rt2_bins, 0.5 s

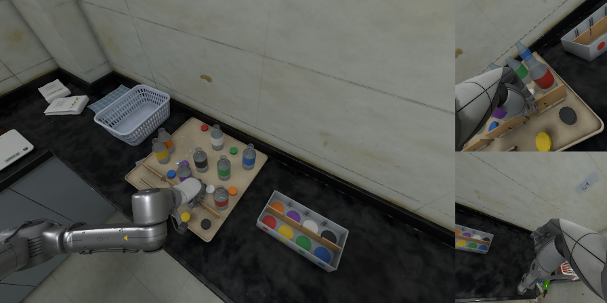R 631 -151 1206, 0 0 -100, 100 0 0, 104, tips 9 -10 133, 25 112 135, 7 113 135, -11 113 131. L 522 367 814, 7 3 -100, -94 -33 -8, 0, tips 17 -42 134, 18 -57 136, 7 -47 73, -11 -44 65. Base. Camera 451 71 1470, 33 50 -80, 81 -58 -3

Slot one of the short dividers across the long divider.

0 128 128 128 128 128 128 0 128 128 128 128 128 128 128 128 128 128 128 128 142 112 207 127 128 127 254 128 128 128 128 128 128 128 127 125 128 127 126 128 128 128
